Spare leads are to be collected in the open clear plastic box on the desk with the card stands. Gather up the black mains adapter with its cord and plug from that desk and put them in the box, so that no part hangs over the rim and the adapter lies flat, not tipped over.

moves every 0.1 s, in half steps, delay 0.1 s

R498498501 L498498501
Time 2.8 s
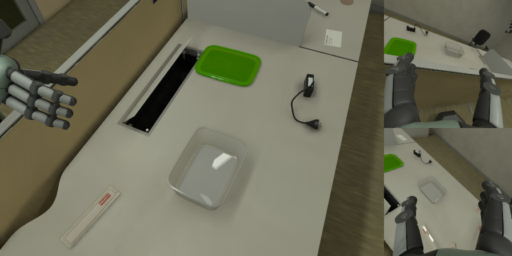C555 R441600340586550506529461413126t500425645i523574647m500574647r477574647e322594300 L412637501570530435444465425126t500576645i523426647m500426647r477426647e293619582

R498500501
R498506499e500508500 Le502506499
R496514499e500516500 L498498499e502512501
R496520499e500524500 Le502518501
R498526501e502530499 Le502524501
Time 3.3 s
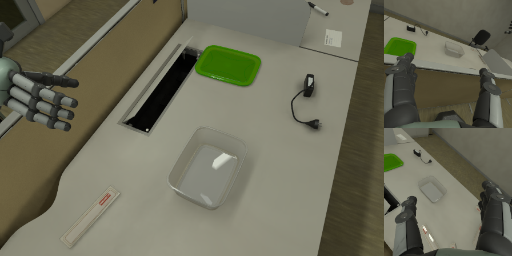C555 R441602340586550506529461413126t500425645i523574647m500574647r477574647e322596300 L412637501570530435444465425126t500576645i523426647m500426647r477426647e294621582

R498532501e502534499 L498496501e504528501
R498534501e500536500 Le504528501
R498538501e500538500 Le506530500
R498538499e500540500 Le506532500
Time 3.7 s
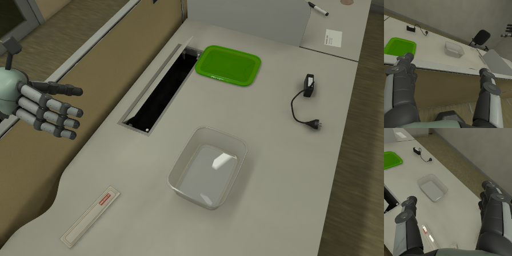C555 R441609340586550506529461413126t500425645i523574647m500574647r477574647e322603300 L412637501570530435444465425126t500576645i523426647m500426647r477426647e295626582

R496536499e502538499 Le509532502
R496534499e500536500 Le508530500
R498528501e502530499 L496498501e506526500
R498524501e502526499 L496500501e506522500
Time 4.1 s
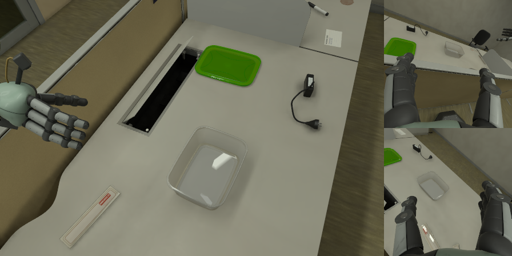C555 R441618340586550506529461413126t500425645i523574647m500574647r477574647e322611300 L412637501570530435445465425126t500576645i523426647m500426647r477426647e296633582

R498518501e502520499 Le506516500
R498510501e500512500 L498500499
hold
hold
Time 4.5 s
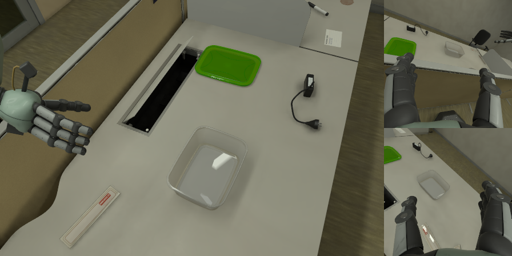C555 R441622340586550506529461413126t500425645i523574647m500574647r477574647e322616300 L412637501570530435445465425126t500576645i523426647m500426647r477426647e297637582

hold
hold
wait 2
R501502498504502501500
R510510493511506501500e513512494
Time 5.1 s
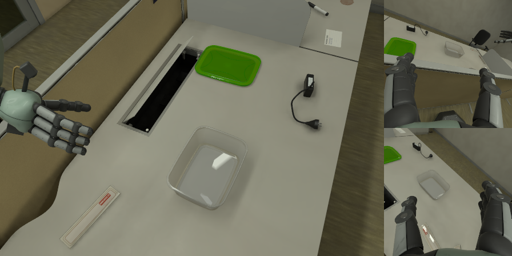C555 R441622340586550506529461413126t500425645i523574647m500574647r477574647e322616300 L412637501570530435444465425126t500576645i523426647m500426647r477426647e297637582

R522522488518510503500e526522491
R533534483527512507500e537530490
R545546481532516510500e547534489
R553556483536520511500e560538492
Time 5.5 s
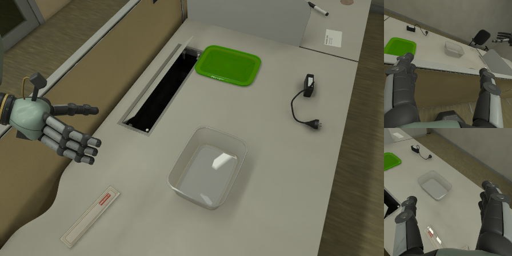C555 R446627337585552508524474407126t500425645i523574647m500574647r477574647e327620299 L412637501570530435445465425126t500576645i523426647m500426647r477426647e297637582

R559566488537524515500e569536493
R560574494534526518500e576534496
R560580500530526519500e579530501
R559578502526524518500e574522506 Le502500499
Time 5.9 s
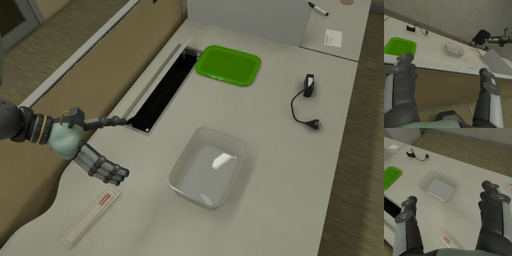C555 R459641334580559509509503400126t500425645i523574647m500574647r477574647e341628297 L412637501570530435445465425126t500576645i523426647m500426647r477426647e297637582

R554574506521524517500e574516511 Le502500499
R545564506515524517500e568506512
R538556504511522516500e564502513 Le504504499
R530546504506518513500e552498515
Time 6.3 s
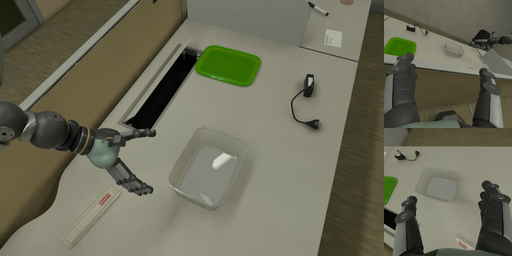C555 R472658335573568506490519402126t500425645i523574647m500574647r477574647e357631299 L412637501570530435445465425126t500576645i523426647m500426647r477426647e297637582

R523532502502514508500e539494512
R513522501502510506500e527498509 Le498494499
R504508499501506502500
R500498500
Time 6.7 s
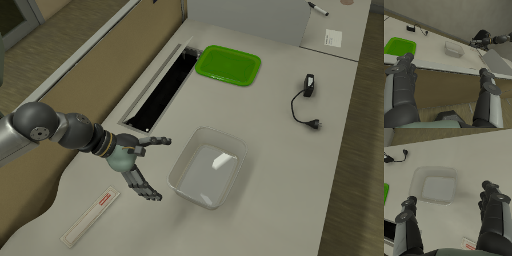C555 R477667335568574500477521405126t500425645i523574647m500574647r477574647e365631301 L412637501570530435445465425126t500576645i523426647m500426647r477426647e297637582

hold
hold
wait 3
R494496502
hold
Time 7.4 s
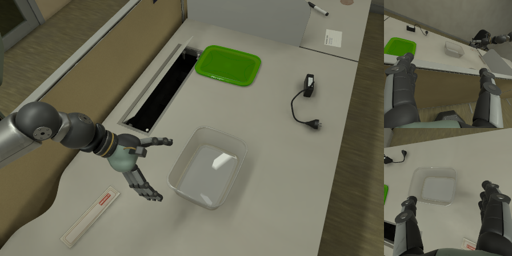C555 R478667335568574500476521405126t500425645i523574647m500574647r477574647e366631302 L412637501570530435444465425126t500576645i523426647m500426647r477426647e297636582

hold
hold
R502514499502502501500t500502500i500498500m500498500r500498500
R506532498503504503500t500506500i500494500m500494500r500494500
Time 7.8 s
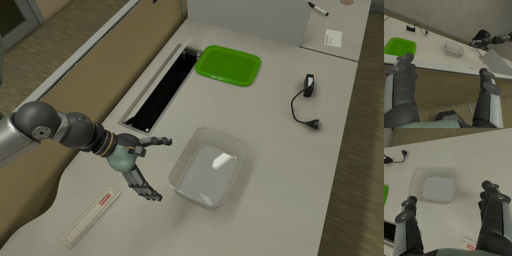C555 R477667335568573500476521405126t500425645i523574647m500574647r477574647e366631302 L412637501570530435444465425126t500576645i523426647m500426647r477426647e297637582

R510556497505508505500t500509500i500491500m500491500r500491500
R511572495509510504500t500510500i500490500m500490500r500490500
R511578495509510504500t500510500i500490500m500490500r500490500
R511572495509508504500t500508500i500490500m500490500r500490500
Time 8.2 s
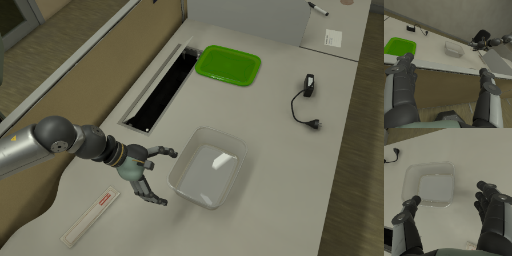C555 R480681334565576500470525408110t500435646i523563647m500563647r477563647e366631302 L412637501570530435445465425126t500576645i523426647m500426647r477426647e297637582

R510556497507506502500t500506499i500489499m500489499r500489499
R504540499505504503500t500506499i500489499m500489499r500489499
R500518500t500506500i500489500m500489500r500489500
R498502501500502500500t500508499i500489500m500489500r500489500
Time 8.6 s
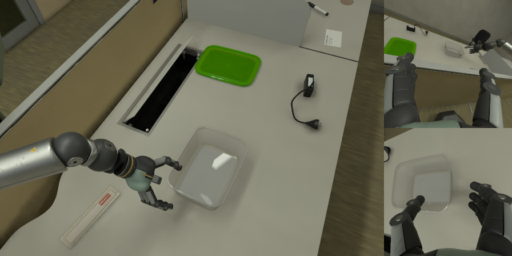C555 R482692334563578501465529411089t500442645i523550646m500550646r477550646e368631302 L412637501570530435445465425126t500576645i523426647m500426647r477426647e297636582

Rt500509499i500489500m500489500r500489500
Rt500510500i500489500m500489500r500489500
Rt500510500i500489500m500489500r500489500
Rt500510500i500489500m500489500r500489500
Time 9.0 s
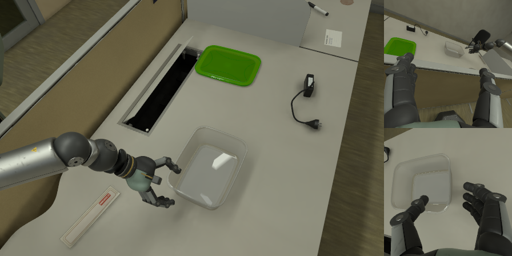C555 R482692334563578500465529411068t500451645i523537646m500537646r477537646e369631303 L412637501570530435444465425126t500576645i523426647m500426647r477426647e297636582

Rt500510500i500495500m500495500r500495500
Rt500510500i500496500m500496500r500496500
Rt500511500
Rt500503500i500498500m500498500r500498500
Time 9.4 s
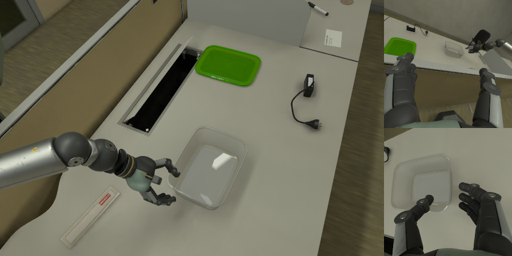C555 R482692334563578500465529411049t500462645i523529647m500529647r477529647e369631303 L412637501570530435444465425126t500576645i523426647m500426647r477426647e297636582

Rt500516496i500490498m500490498r500490498
Rt500502500i500499500m500499500r500499500
R499504502t500501500
R504518505t500498501i500504501m500504501r500504501
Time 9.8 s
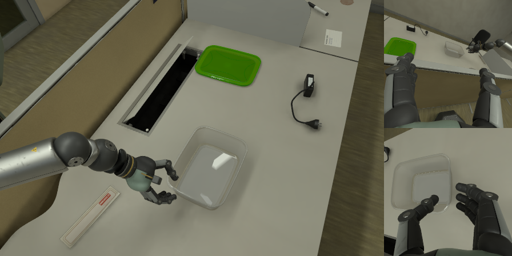C555 R482692334563578500465529411035t500471644i523525646m500525646r477525646e369631303 L412637501570530435444465425126t500576645i523426647m500426647r477426647e297636582

R509538510t500500501
R514558515500502500500
R516566514
R515560508
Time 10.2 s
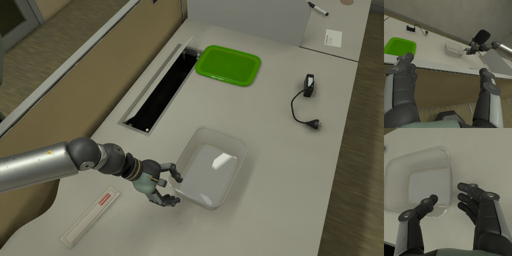C555 R485702336563578500464529411040t500470645i523527647m500527647r477527647e372631304 L412637501570530435445465425126t500576645i523426647m500426647r477426647e297637582

R511550503
R509538504
R505524503
R502510501
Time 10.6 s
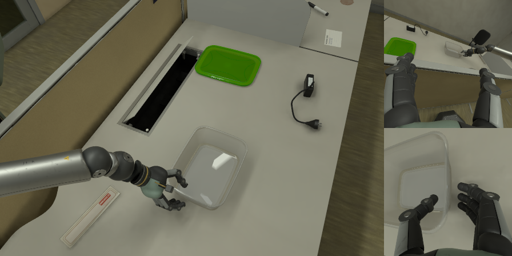C555 R488713337563578499464529411039t500470645i523527647m500527647r477527647e377632306 L412637501570530435444465425126t500576645i523426647m500426647r477426647e297636582

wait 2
Rt500501500i500499500m500499500r500499500
Rt500505500i500496500m500496500r500496500
R498498501i500495500m500495500r500495500
Rt500505500i500495500m500495500r500495500
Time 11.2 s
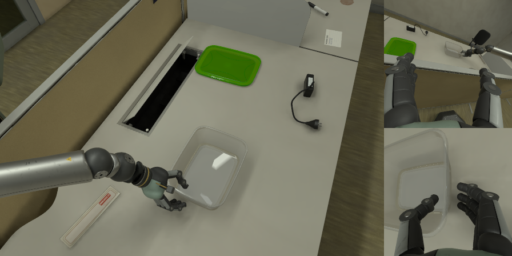C555 R488714337563578500464529411035t500472645i523526647m500526647r477526647e378632307 L412637501570530435444465425126t500576645i523426647m500426647r477426647e297636582

Rt500505500i500495500m500495500r500495500
Rt500505500i500495500m500495500r500495500
Rt500505500i500495500m500495500r500495500
Rt500505500i500495500m500495500r500495500
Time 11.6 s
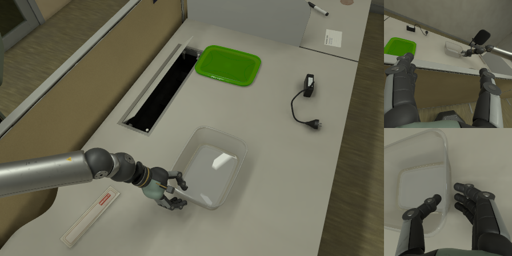C555 R488714337563578500464529411024t500478645i523520647m500520647r477520647e378632307 L412637501570530435445465425126t500576645i523426647m500426647r477426647e297636582

Rt500505500i500495500m500495500r500495500
Rt500505500i500495500m500495500r500495500
Rt500505500i500495500m500495500r500495500
Rt500505500i500495500m500495500r500495500
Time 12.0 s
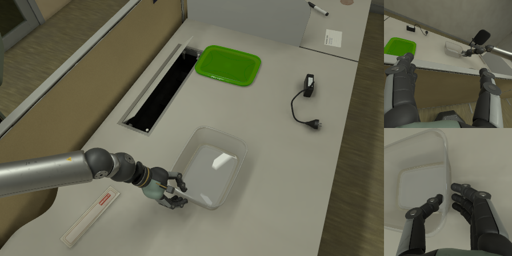C555 R488714337563578500464529411013t500483645i523514647m500514647r477514647e378632307 L412637501570530435444465425126t500576645i523426647m500426647r477426647e297636582

Rt500505500i500495500m500495500r500495500
Rt500505500i500495500m500495500r500495500
Rt500505500i500495500m500495500r500495500
Rt500505500i500495500m500495500r500495500
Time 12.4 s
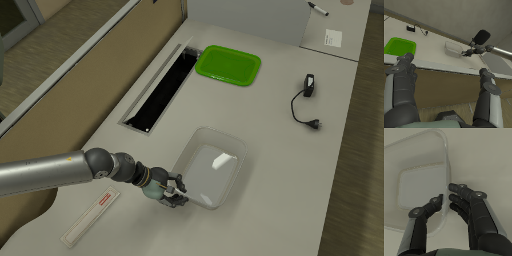C555 R488714337563578500464529411002t500488645i523508647m500509647r477509647e378632307 L412637501570530435444465425126t500576645i523426647m500426647r477426647e297636582

Rt500503498i500498499m500498499r500498499
Rt500513494i500494497m500494497r500494497
Rt500522487i500490494m500490494r500490494
Rt500525486i500488494m500487494r500487494
Rm500488494r500488494
R497482503t500524486i500488494m500487494r500487494
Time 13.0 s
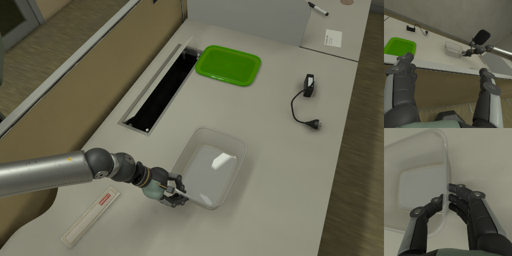C555 R488714337563578499464529411000t500491644i523506646m500506646r477506646e378632307 L412637501570530435444465425126t500576645i523426647m500426647r477426647e297636582

R496464507
R495456514507504504500
R495458520513508511500
R495462528519512516500
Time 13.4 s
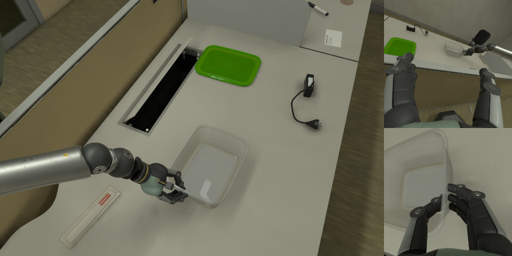C555 R488709338562579500462530412000t500491644i523506646m500506646r477506646e377632306 L412637501570530435444465425126t500576645i523426647m500426647r477426647e297636582

R494468531524514518500
R493470533526516520500
R493470535525516522500
R492472538525516522500e535482521 Le502502501
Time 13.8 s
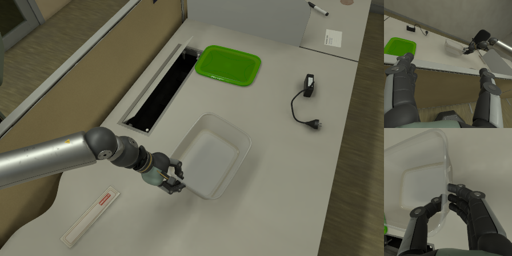C555 R487702345551586508450537422000t500491644i523506646m500506646r477506646e382630309 L412637501570530435445465425126t500576645i523426647m500426647r477426647e297636582

R494474537525516522500
R494472537524516520500
R494476537524516520500
R496478537526516520500
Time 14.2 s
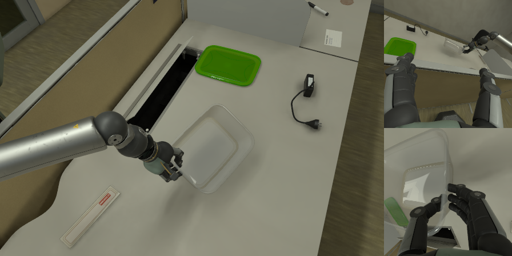C555 R485697353537591519434540437000t500491644i523506646m500506646r477506646e389627313 L412637501570530435445465425126t500576645i523426647m500426647r477426647e297637582

R496480537527516522500
R494482537525514522500
R496482537526514520500
R497484534526516520500
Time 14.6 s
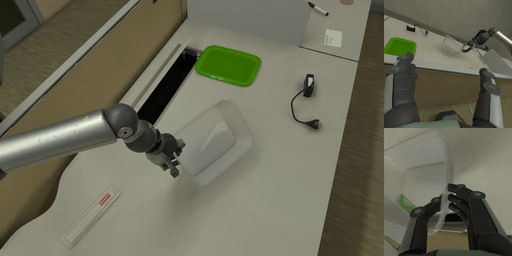C555 R484693362525591533421539453000t500491644i523506646m500506646r477506646e395625318 L412637501570530435445465425126t500576645i523426647m500426647r477426647e297637582

R495488535524516520500
R498490536524516520500
R498490536526514520500
R497492534526516520500
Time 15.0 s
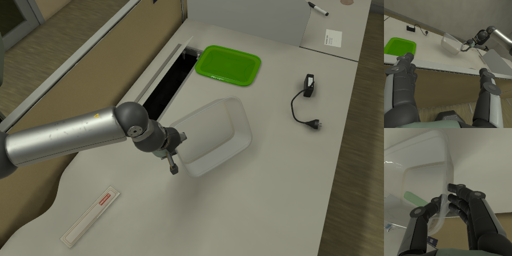C555 R484691370516587547410533470000t500491644i523506646m500506646r477506646e399625322 L412637501570530435445465425126t500576645i523426647m500426647r477426647e297637582

R499494534524516520500
R500498529524514520500
R499500527524514518500
R498506521521512515500
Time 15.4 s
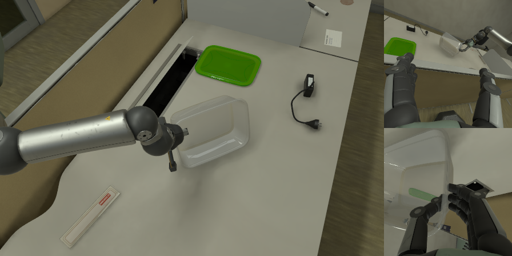C555 R484690377508579561403521485000t500491644i523506646m500506646r477506646e402627325 L412637501570530435445465425126t500576645i523426647m500426647r477426647e297636582

R497510518515508510500
R497518513
R498524509502502499500
R497516505
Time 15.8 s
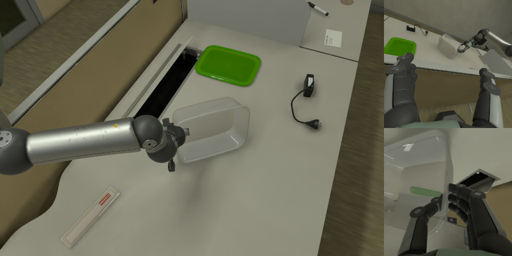C555 R484693381506572569401514494000t500491644i523507646m500506646r477506646e404630326 L412637501570530435444465425126t500576645i523426647m500426647r477426647e297636582

R498504501
hold
hold
R498496499t500521488i500489495m500489495r500490495
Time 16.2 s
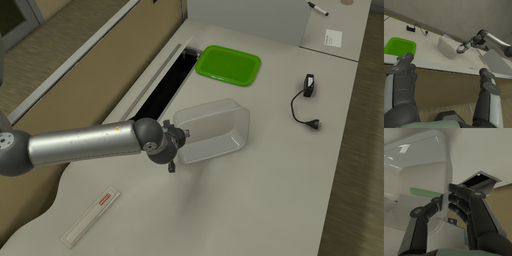C555 R484695382506572569401514494000t500491644i523507646m500506646r477506646e403631326 L412637501570530435444465425126t500576645i523426647m500426647r477426647e297636582

R497496497500500500500t500509496i500495498m500495498r500496498
R498496494t500499500i500501500m500501500r500501500
R498496494
R497494497i500501500m500501500r500501500
R497494497t500500499i500501500m500501500
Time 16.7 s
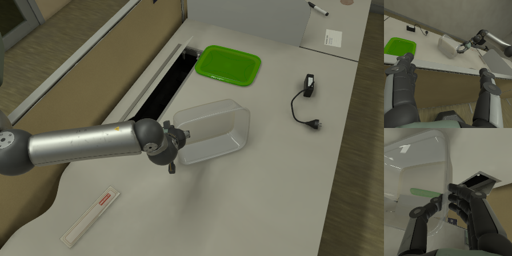C555 R484695381506572569401514494001t500489645i523508646m500508646r477507646e404631326 L412637501570530435444465425126t500576645i523426647m500426647r477426647e297636582

R499494496t500498500i500502500m500502500r500502500
R498496494t500494500i500507500m500507500r500507500
R498496494t500490500i500509500m500510500r500510500
R498496494t500488500i500512500m500512500r500513500
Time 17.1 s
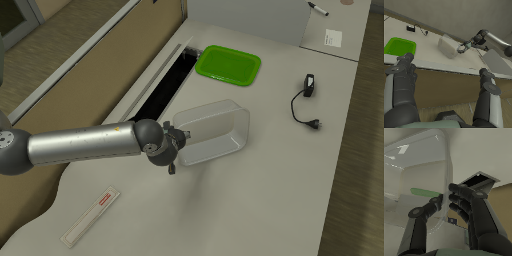C555 R484694380506572569401514494005t500487645i523510646m500510646r477510646e404631326 L412637501570530435444465425126t500576645i523426647m500426647r477426647e297636582

R497496497t500488500i500512500m500512500r500513500
R497496497t500488500i500512500m500512500r500513500
R497496497t500488500i500512500m500512500r500512500
R497496497t500487500i500512500m500512500r500512500
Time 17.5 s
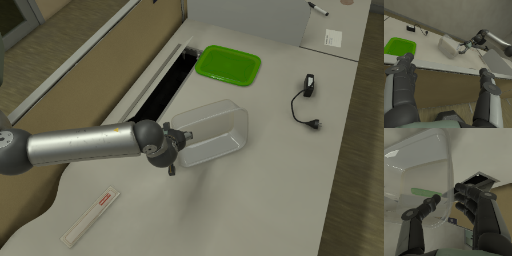C555 R484694378506572569401514494032t500474645i523524646m500524646r477524646e404630326 L412637501570530435444465425126t500576645i523426647m500426647r477426647e297637582

R498496494t500487500i500512500m500512500r500512500
R498494494t500487500i500512500m500512500r500512500
R498492492t500487500i500512500m500512500r500512500
R500488484t500487500i500512500m500512500r500512500
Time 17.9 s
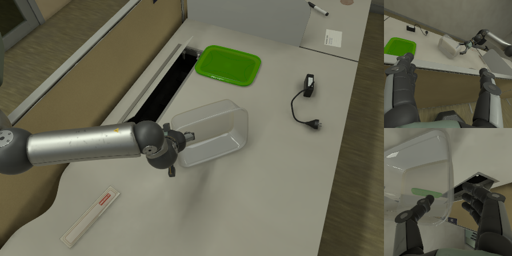C555 R484694377506572569401514494060t500460645i523538646m500538646r477538646e404630327 L412637501570530435444465425126t500576645i523426647m500426647r477426647e297637582

R501480465t500487500i500512500m500512500r500512500e508480508
R501474450t500487500i500512500m500512500r500512500e508468514
R495468454495496495500t500487500i500512500m500512500r500512500e502466508
R488466466489490491500t500488500i500512500m500512500r500512500e495464495
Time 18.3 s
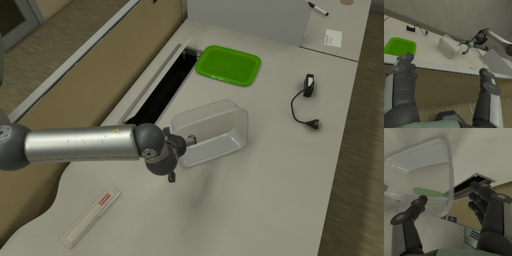C555 R485690370506572569401514494089t500446645i523552647m500552647r477553647e404626327 L412637501570530435444465425126t500576645i523426647m500426647r477426647e297636582

R485476483481484484500t500487499i500512500m500512500r500512500
R489486497476482482500t500489499i500510500m500510500r500510500
R489492505474482480500
R490492509476480480500t500496500
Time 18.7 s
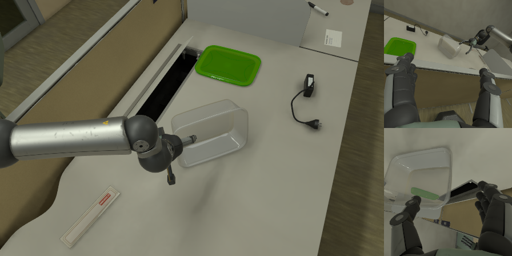C555 R483685365507579560404523482117t500432645i523567647m500567647r477568647e402620325 L412637501570530435444465425126t500576645i523426647m500426647r477426647e297637582

R488492510476480480500
R487492512476480480500
R487490512476482480500
R485492513476480480500
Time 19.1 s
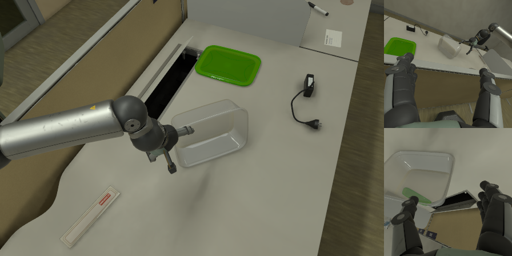C555 R481684367512588546412532463124t500428645i523570647m500570647r477570647e398618322 L412637501570530435444465425126t500576645i523426647m500426647r477426647e297637582

R483494515476480482500
R484492517476482480500
R486492516476482480500
R486494516476480480500
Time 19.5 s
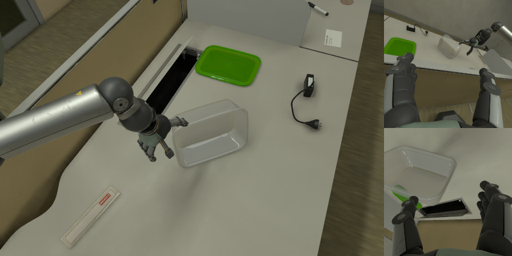C555 R478683370521593532424536445124t500428645i523570647m500570647r477570647e395618319 L412637501570530435444465425126t500576645i523426647m500426647r477426647e297637582

R483494515476480482500
R483494515476480482500
R485494514476480480500
R488496516476480480500
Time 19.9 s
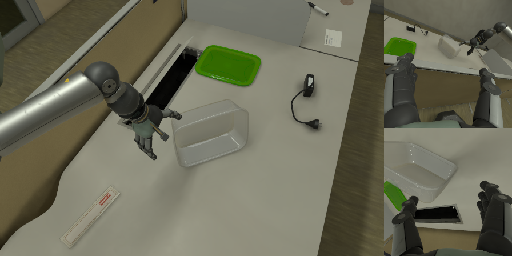C555 R476682373531593518439534429124t500428645i523570647m500570647r477570647e393617318 L412637501570530435444465425126t500576645i523426647m500426647r477426647e297637582

R488496516476480480500
R488498516476482480500e504490505
R488498516476482480500
R488496516476480480500
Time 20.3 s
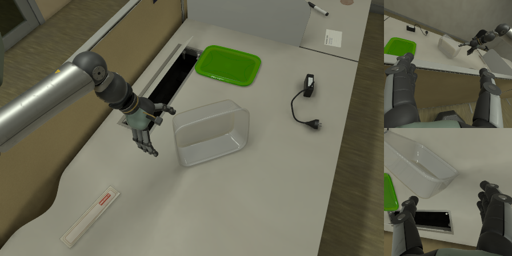C555 R474682376543590506455528415124t500428645i523570647m500570647r477570647e393617318 L412637501570530435444465425126t500576645i523426647m500426647r477426647e297637582

R488498518476480480500
R489500520476480480500
R491500519476480480500
R491500519476482480500
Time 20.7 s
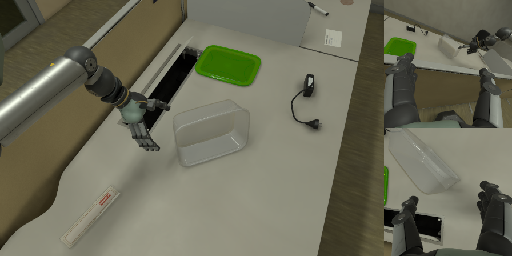C555 R472681379556583498472516405124t500428645i523570647m500570647r477570647e394616319 L412637501570530435444465425126t500576645i523426647m500426647r477426647e297637582

R491500519476482480500
R493502519476480480500
R495502518476480480500
R497502518476482482500e517492518
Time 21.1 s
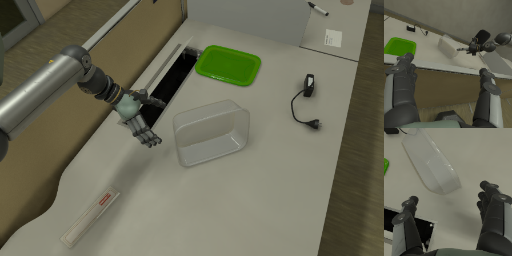C555 R471682384569572492488501401124t500428645i523570647m500570647r477570647e397615321 L412637501570530435444465425126t500576645i523426647m500426647r477426647e297637582

R498504515476482482500e518492520
R500504515476480480500e514504513
R499504511476480480500e510518506
R501504510478482479500
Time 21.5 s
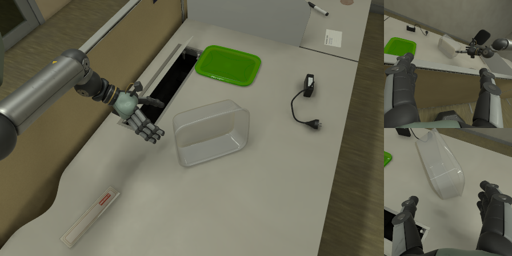C555 R471682387580560491501484401124t500428645i523570647m500570647r477570647e400615325 L412637501570530435445465425126t500576645i523426647m500426647r477426647e297637582

R510510514481484483500
R519516517486488487500
R528518511492494494500
R528516503
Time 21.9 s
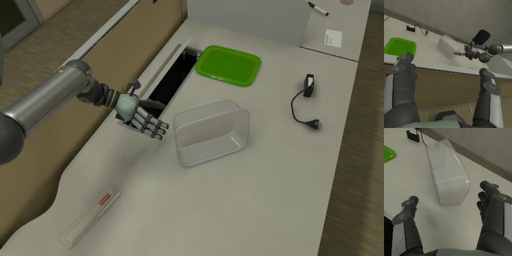C555 R474685390587548493509469405124t500428645i523570647m500570647r477570647e402619326 L412637501570530435444465425126t500576645i523426647m500426647r477426647e297637582

R516506500499498498500
R504500499
hold
hold
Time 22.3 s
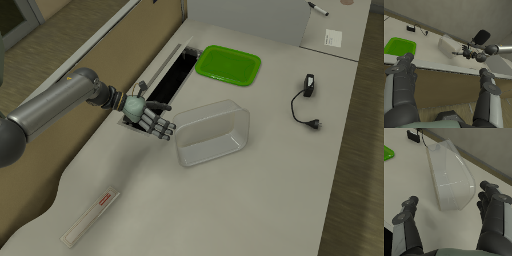C555 R478687390588547493510467406124t500428645i523570647m500570647r477570647e401620325 L412637501570530435444465425126t500576645i523426647m500426647r477426647e297637582

R510506497
R523512494502498501500
R532518487502496501500
R536518486500494500500
